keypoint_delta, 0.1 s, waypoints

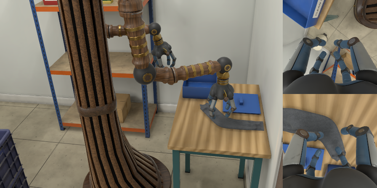R 368 995 1475, 0 100 0, -68 0 73, 64, tips 0 -42 179, 61 0 179, 0 42 179, -62 0 179. L 107 925 1952, 25 96 11, -38 21 -90, 45, tips 0 32 179, 32 0 179, 0 -32 179, -32 0 179. Base. Camera 1054, -3 50 86, 100 7 0

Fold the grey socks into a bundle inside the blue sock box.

R502524499504499496497499503t500500500i503500500m500500500r497500500 L500500500498501496502499504t500500500i500500500m500500500r500500500 B500500500
